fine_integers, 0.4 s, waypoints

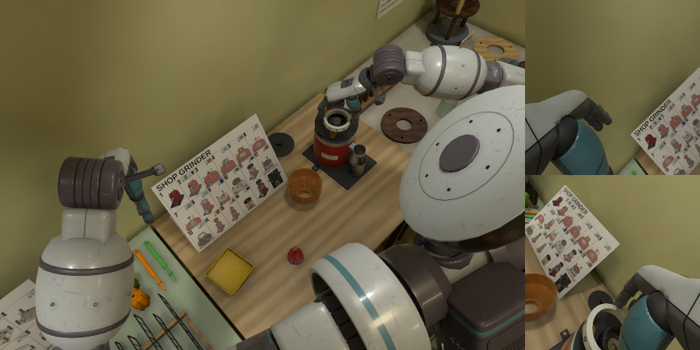R 638 -152 260, -1 1 -100, 72 70 0, 54, tips 22 8 153, 22 109 155, 9 56 79. L 517 480 509, 0 0 -100, -100 0 0, 119, tips 21 14 152, 30 -130 154, 6 -130 154. Base. Camera -4 361 1208, 51 -18 -85, -45 -89 -9
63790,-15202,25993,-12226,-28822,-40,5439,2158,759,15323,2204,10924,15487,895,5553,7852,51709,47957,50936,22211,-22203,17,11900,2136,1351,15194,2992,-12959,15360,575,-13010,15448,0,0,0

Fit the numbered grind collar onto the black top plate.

66711,-17232,25118,-13141,-28542,-42,3882,2165,2614,15249,2343,9051,15478,896,5555,7842,51726,47963,50919,22208,-22199,6,11900,2136,1350,15194,2992,-12958,15360,575,-13009,15449,1,5,2
